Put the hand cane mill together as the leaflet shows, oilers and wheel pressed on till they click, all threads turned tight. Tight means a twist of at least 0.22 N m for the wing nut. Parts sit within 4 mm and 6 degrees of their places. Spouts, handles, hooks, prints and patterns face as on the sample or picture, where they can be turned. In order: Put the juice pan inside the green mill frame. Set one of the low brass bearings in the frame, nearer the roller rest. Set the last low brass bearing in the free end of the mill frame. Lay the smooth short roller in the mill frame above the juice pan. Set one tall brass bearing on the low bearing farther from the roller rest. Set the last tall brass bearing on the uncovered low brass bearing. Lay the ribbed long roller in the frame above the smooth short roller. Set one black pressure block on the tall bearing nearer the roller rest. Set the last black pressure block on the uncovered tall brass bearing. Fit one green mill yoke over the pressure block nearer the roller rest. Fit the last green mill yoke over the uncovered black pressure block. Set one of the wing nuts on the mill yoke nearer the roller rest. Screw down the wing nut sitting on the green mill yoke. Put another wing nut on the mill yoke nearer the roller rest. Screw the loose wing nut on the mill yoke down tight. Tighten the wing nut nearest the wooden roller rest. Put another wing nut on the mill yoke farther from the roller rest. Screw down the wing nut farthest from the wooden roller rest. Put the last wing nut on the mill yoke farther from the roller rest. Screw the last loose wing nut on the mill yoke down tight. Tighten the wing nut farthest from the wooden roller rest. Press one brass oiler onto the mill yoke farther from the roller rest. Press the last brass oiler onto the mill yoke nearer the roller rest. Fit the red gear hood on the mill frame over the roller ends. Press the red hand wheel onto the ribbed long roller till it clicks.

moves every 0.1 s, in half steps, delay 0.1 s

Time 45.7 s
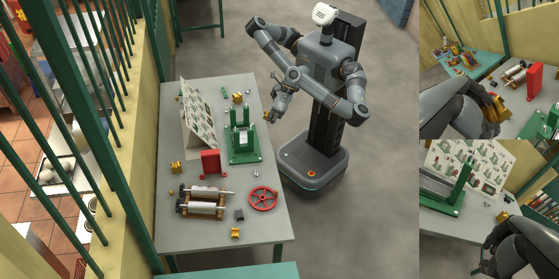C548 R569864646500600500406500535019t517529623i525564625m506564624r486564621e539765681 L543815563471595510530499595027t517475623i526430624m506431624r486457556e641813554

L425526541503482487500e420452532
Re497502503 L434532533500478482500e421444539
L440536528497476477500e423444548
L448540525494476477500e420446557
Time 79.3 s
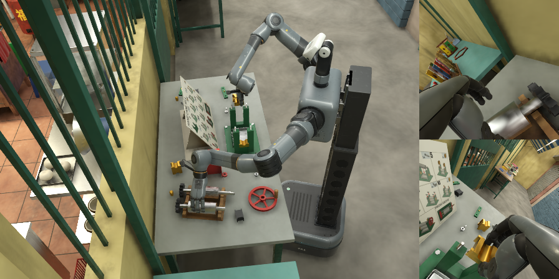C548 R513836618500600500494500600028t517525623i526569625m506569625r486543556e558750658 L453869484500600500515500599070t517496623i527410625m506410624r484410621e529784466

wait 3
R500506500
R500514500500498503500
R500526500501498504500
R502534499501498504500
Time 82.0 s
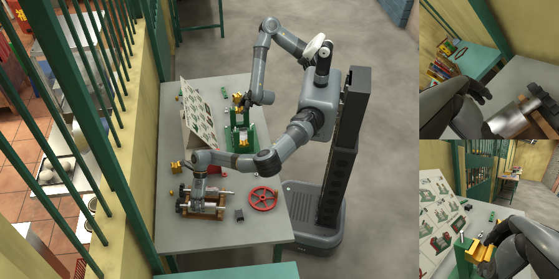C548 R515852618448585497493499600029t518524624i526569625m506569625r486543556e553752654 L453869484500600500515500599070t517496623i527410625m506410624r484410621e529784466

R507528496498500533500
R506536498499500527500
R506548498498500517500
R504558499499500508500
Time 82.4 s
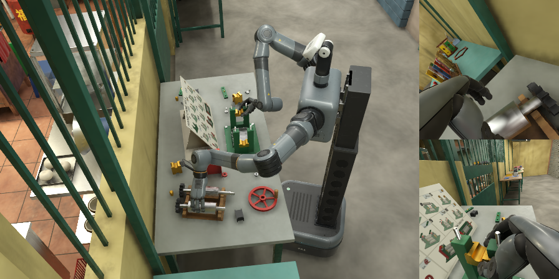C548 R515857618429570496493499600028t517525624i526569624m506570625r486543556e546759646 L453869484500600500515500599070t517496623i527410625m506410624r484410621e529784466

R503560497t501513497
R503554497
R503542497
R503528497
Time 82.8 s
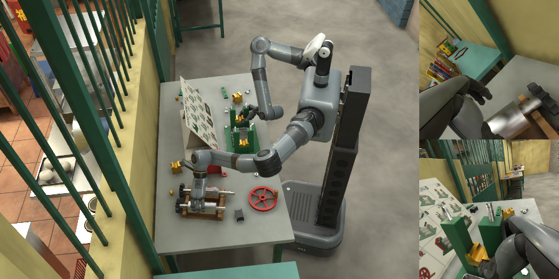C548 R515869618426567496493499600028t517525624i526569624m506570625r486543556e540770641 L453869484500600500515500599070t517496623i527410625m506410624r484410621e529784466

R503516497
R503510497
hold
hold
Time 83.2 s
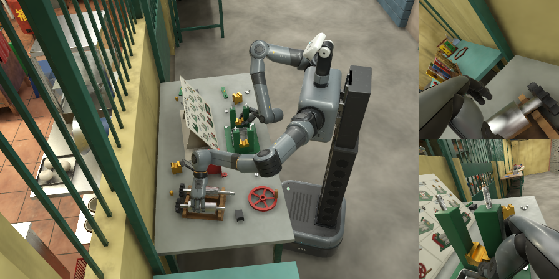C548 R515873618426567496493499600028t517525624i526569624m506570625r486543556e539774640 L453868484500600500515500599070t517496623i527410625m506410624r484410621e529784466

R502504499500502490500t502518495i499489497m500489496r500500501 L500508500
R502500499500502484500t504533487i499482494m500482493r500499501 L501516502
R503500497500500487500t506544478i498475491m500476489 L501526502
R504502499t506544478m500475489 L500532500500502500500
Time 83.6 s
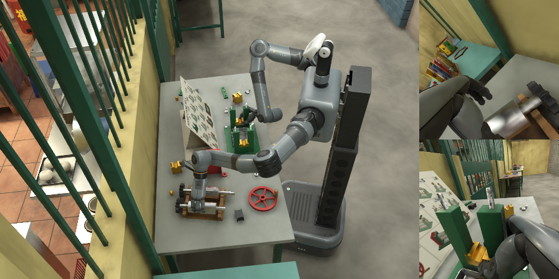C548 R515873618429570497494499600027t517526623i526569624m506570625r486543557e539772641 L453870484500600500515500599070t517496623i527410625m506410624r484410621e529784466

Rt507544478i498475491m500473488 L500534500e489506509
Rr500501499 L503534500
L501530502
L503528500
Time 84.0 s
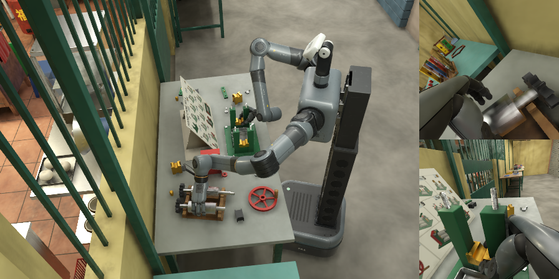C548 R515873618430572496493499600025t516527623i525566624m506570625r486542557e540771642 L453878484500600500516500599070t517496623i527410625m506410624r484410621e527786468

L500520500
L502512499
hold
L501500502
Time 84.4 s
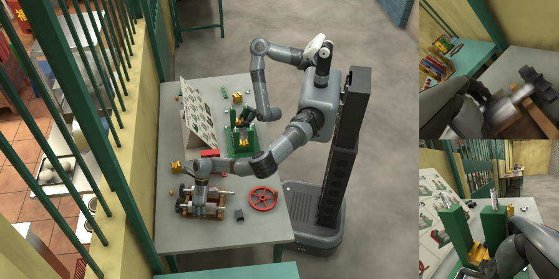C548 R515873618430572496493499600025t516527623i525566624m506570625r486543556e540771642 L453883484500600500516500599070t517496623i527410625m506410624r484410621e526789469

Rt505535485i499482494m500479492 Lt500495500i500503500m500503500r500502500
Rt502513497i500494499m500493498 Lt500493500i500505500m500505500r500504500
Rt500499500i500501500m500501500 Li500505500m500505500r500504500
Rt500499500i500501500 Lt500494500i500505500m500505500r500504500
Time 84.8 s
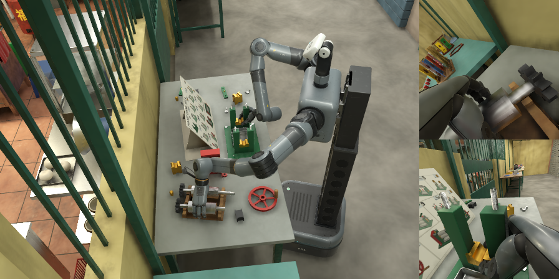C548 R515873618430572496493499600027t516526623i525567624m506571625r486543556e540771642 L453883484500600500516500599061t517492623i527414625m506414624r484413621e525789469

R504506499t500499500i500501500m500501500 Li500505500m500505500r500504500
Rt500498500i500501500m500501500 Lt500501500i500505500m500505500r500505500
Rt500494500i500504500m500505500r500499502 Lt500501500i500505500m500505500r500505500
Rt500487499i501511500m500511499r500499505 Li500505500m500505500r500505500
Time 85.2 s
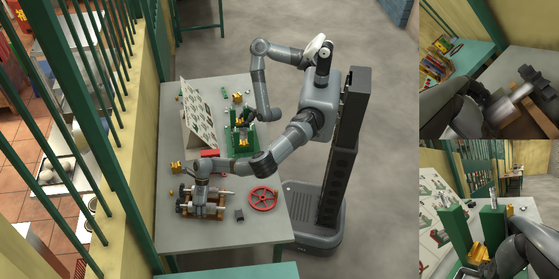C548 R516873618431572496494499600033t516523624i526571624m506573625r486543556e540772642 L453883484500600500516500599054t517490623i527420625m506420624r484418621e525789469

Rt501489500i501514500m500508500r500499505 Li500505500m500505500r500505500
Rt501495500i501508500m500503500r500499505 Lt500498500i500501500m500499500r501506500
Ri500501500m500499500r500499505 Lt501479498i499509499m500504499r501506500
Rt500501500i500496500r500499504 Lt503460491i499519496m500509498r500505499
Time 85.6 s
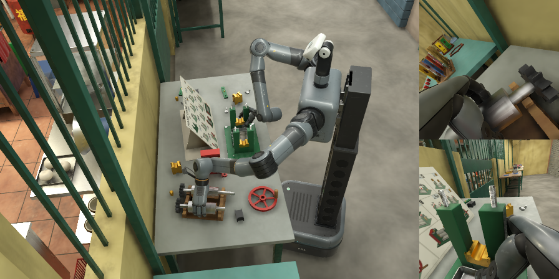C548 R516874617431572496494499600054t517512623i527584624m506581625r487541563e540772642 L453883484500600500516500599051t517491623i526423625m506422625r485423622e525789469

R501498502r500499503 Lt505448482i498527492m500515496r501508498
R508496501 L500494500i498527492r501509498
R518490500 L500484497t506449481i498530490m500517495
R533484502 L499466496
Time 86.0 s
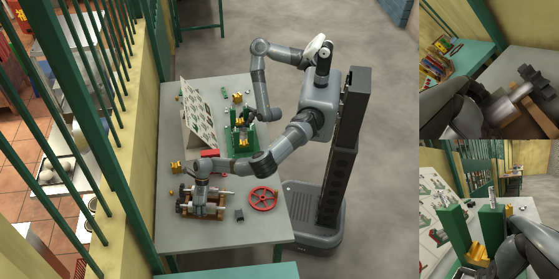C548 R517873618431572496494499600051t517513623i527580624m506580625r487540566e540771642 L453883484500600500516500599046t516487623i526424625m506423624r485422621e526789469

R542476504 L498442494
R552470507500504500500 L499418493498502501500
R553464508500508500500t500497500i500503500m500503500 L502400493500508500500
R547460510499516496500t500492500i501509500m500508500 L502398493500516500500
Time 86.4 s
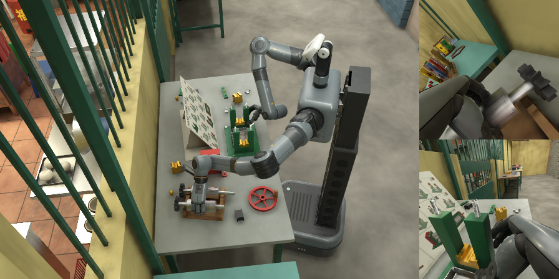C548 R526867618431573498496499600051t517513623i527580624m506580625r487540566e541768643 L453872483501600500517500598046t516487624i526424625m506424624r485423621e530783466

R540458514499524493500t500487500i501514500m500513500 L503410495500522500500
R532456517499530493500t500484500i501515500m500516500 L504424499500530500500
R528454521498534491500t500483499i501516500m500517500e522462518 L504430505500536503500
R526452523498536491500t500487499i501512499m500513500e527448514 L508434506498538501500
